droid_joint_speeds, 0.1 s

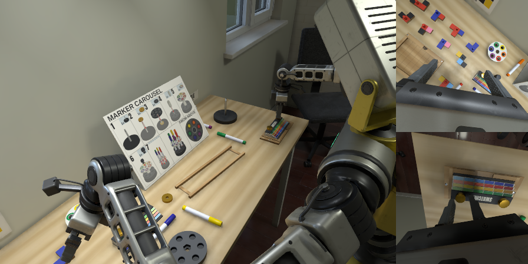R joints 77 74 -86 78 -92 81 161, 434 -504 64, 1 -1 -100, -40 92 -1, 33. L joints 52 70 -30 99 -122 94 45, 491 478 222, 43 25 -87, 50 -87 0, 110. Torso joints 365. Base. Camera 46 621 732, 51 -66 -56, -80 -60 -3

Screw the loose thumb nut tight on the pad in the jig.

[0.15, 0.06, 0.06, 0.47, -0.29, 0.11, -0.09, 0.70, -0.01, 0.01, 0.01, 0.02, 0.01, 0.00, 0.01, 0.00, 0.000, 0.000, 0.000, 0.00]
